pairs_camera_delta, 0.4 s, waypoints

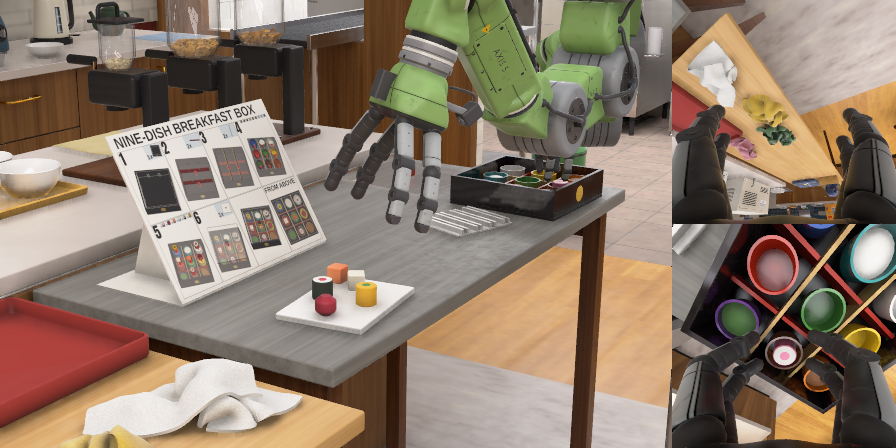R 460 -114 2382, 0 96 29, -7 -29 96, 52, tips 18 -34 147, 18 34 147, -18 34 146, -18 -34 147. L 44 -27 1222, -34 94 11, 43 25 -87, 126, tips 18 74 147, 18 -74 147, -18 -74 147, -18 74 147. Base. Camera 642, 0 -96 -28

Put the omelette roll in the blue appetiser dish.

R: position x=-60 y=-37 z=-27 rotation rx=-0.1 ry=-13.1 rz=-3.9 grip=-1 thumb thumb_x=+0 thumb_y=+0 thumb_z=+0 index index_x=+0 index_y=+0 index_z=+0 middle middle_x=+0 middle_y=+0 middle_z=+0 ring ring_x=+0 ring_y=+0 ring_z=+0 | L: position x=+0 y=+0 z=+0 rotation rx=+0.1 ry=+0.9 rz=+0.0 | base forward=+0 left=+0 turn_left=+0.0
